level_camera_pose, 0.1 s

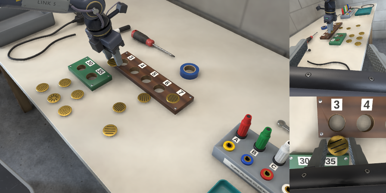R -109 542 692, 17 97 19, 73 0 -68, 39. L -593 394 826, 91 7 -42, -42 30 -86, 110. Camera 1398, -1 72 69, 100 2 0
R473636423517597519573500432039 L352599457591507458458530414110

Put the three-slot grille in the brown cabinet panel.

R474636424516597518573500432030
